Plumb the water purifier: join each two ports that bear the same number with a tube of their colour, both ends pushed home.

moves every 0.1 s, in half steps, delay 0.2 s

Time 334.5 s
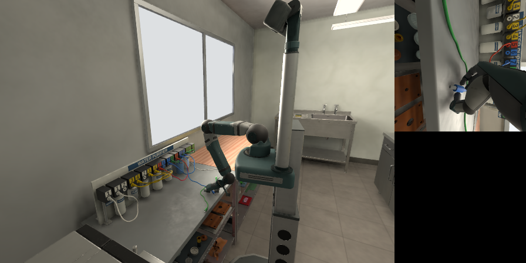C514 R518686550505580560400500508011t517528606i518564606m506543573e514563548

hold
hold
hold
hold
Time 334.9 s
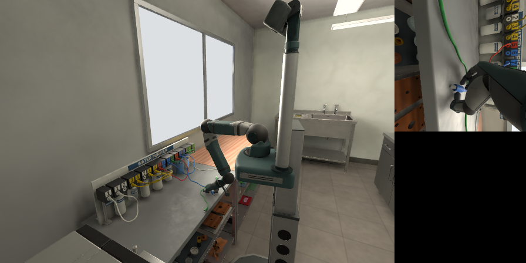C514 R518686549505580559400500508013t517527607i517567608m506543574e514563547

R502500493510486490500t501505499i501495500
R505500486518472481500
R504500489518476484500t500502499i500498499
R502498496508490494500t501508497i501493497m500500498
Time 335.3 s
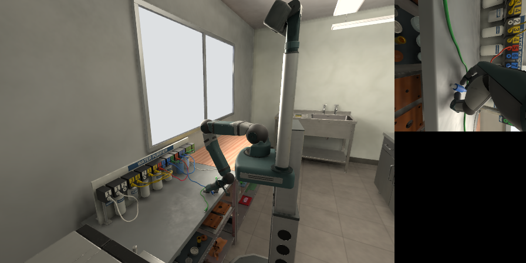C514 R518686549504578563400504502010t517529606i518565608m506543574e514563547

R500500500497502500500t501514493i502488493m500500497
R500500500491506502500t502518491i503484491m500500497
R500500500487512503500t501512494i502489494m500500497
R500500500482516503500t501508498i501493498m500500497
